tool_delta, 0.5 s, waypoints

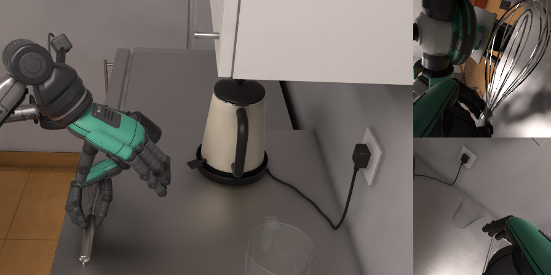R -95 503 576, 0 100 0, 100 0 4, 96, tips 15 -12 123, 21 106 124, 4 106 125, -13 107 122, -28 104 102. L -196 792 767, 2 81 -59, 100 0 2, 14, tips 15 -31 124, 21 -59 125, 4 -61 126, -12 -55 122, -28 -56 109. Camera 821, 4 59 81, 100 -6 0

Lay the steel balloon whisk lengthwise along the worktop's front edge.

R500500500 L506499508501500500486t499489497i499506498m500506498r500501500l500501500
